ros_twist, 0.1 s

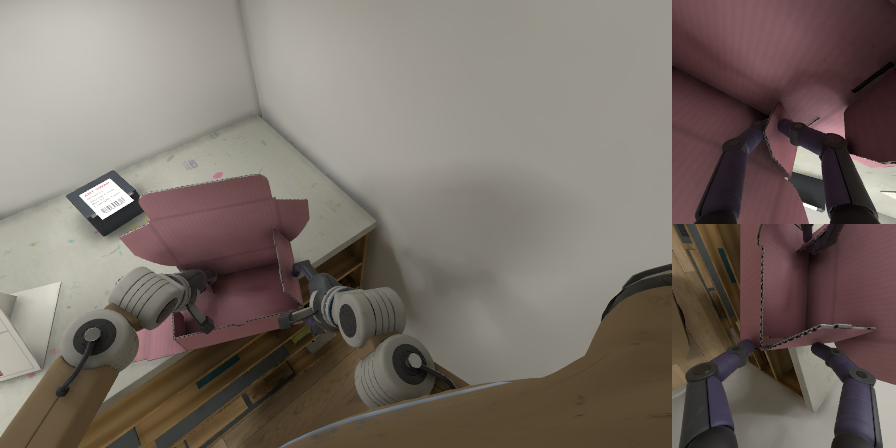R 360 -104 81, 65 19 -74, 76 -18 62, 66, tips 0 -43 146, 0 40 146. L 492 66 31, 49 -17 -86, -23 92 -31, 0, tips 0 0 141, 0 -11 148. Base. Head -27 52. Camera 78 -34 654, 55 -28 -79, -46 -89 0

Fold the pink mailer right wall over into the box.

right_twist: {linear: {x: 0.057, y: -0.028, z: -0.005}, angular: {x: -0.20, y: -0.06, z: 0.28}}
right_gripper: {position: 0.066}
right_thumb: {thumb_x: 0.000, thumb_y: 0.000, thumb_z: 0.000}
right_index: {index_x: 0.000, index_y: 0.000, index_z: 0.000}
left_twist: {linear: {x: 0.003, y: -0.002, z: 0.000}, angular: {x: 0.00, y: 0.00, z: 0.00}}
left_gripper: {position: 0.000}
left_thumb: {thumb_x: 0.000, thumb_y: 0.000, thumb_z: 0.000}
left_index: {index_x: 0.000, index_y: 0.000, index_z: 0.000}
cmd_vel: {linear: {x: 0.000, y: 0.000}, angular: {z: 0.00}}
head: {pan: 0.00, tilt: 0.00}
